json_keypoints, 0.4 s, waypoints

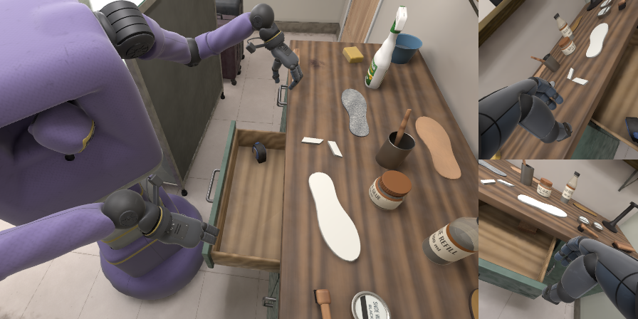R 453 153 245, -17 13 -98, 81 58 -6, 51, tips 17 10 106, 26 77 107, 7 77 107. L 223 644 316, 0 2 -100, -93 -37 -1, 37, tips 17 -16 105, 26 -69 106, 7 -69 106. Camera 709 111 834, -50 34 -80, 60 80 -3
{"right": {"points": [474.3, 137.4, 362.5, 424.5, 132.7, 247.7, 482.4, 174.1, 243.1], "thumb": [16.9, 10.1, 106.3], "index": [26.3, 77.1, 106.8], "middle": [7.2, 77.1, 106.8]}, "left": {"points": [223.1, 642.4, 436.2, 196.7, 634.0, 316.0, 249.8, 655.0, 316.4], "thumb": [17.1, -16.4, 105.3], "index": [26.3, -69.1, 106.4], "middle": [7.2, -69.1, 106.4]}}

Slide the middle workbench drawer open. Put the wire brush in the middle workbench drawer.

{"right": {"points": [453.8, 178.3, 296.2, 399.8, 174.1, 181.3, 458.5, 232.8, 181.6], "thumb": [16.9, 0.8, 105.4], "index": [26.3, 79.8, 106.8], "middle": [7.2, 79.8, 106.8]}, "left": {"points": [137.6, 767.3, 431.7, 108.8, 752.2, 311.3, 163.8, 792.1, 312.3], "thumb": [17.0, -8.2, 106.0], "index": [26.3, -71.9, 107.0], "middle": [7.2, -72.0, 107.0]}}
